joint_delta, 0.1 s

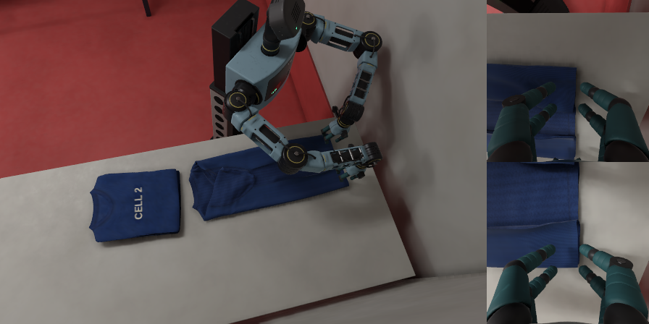R joints 84 14 -92 62 86 -90 -1, 554 -85 54, -6 -7 -100, 65 75 -9, 33, tips 19 -25 131, 19 24 131, -19 25 131, -19 -24 131. L joints 85 28 -95 103 -92 81 125, 414 36 52, -6 -7 -100, 65 75 -9, 34, tips 19 25 131, 19 -25 131, -19 -25 131, -19 25 131. Torso joints 644. Base. Camera 417 -768 1362, -18 33 -93, 82 58 5

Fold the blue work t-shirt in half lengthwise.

R487486496479491514494501t500500500i500500500m500500500r500500500 L490500493496488490497501t500500500i500500500m500500500r500501500 B500500500
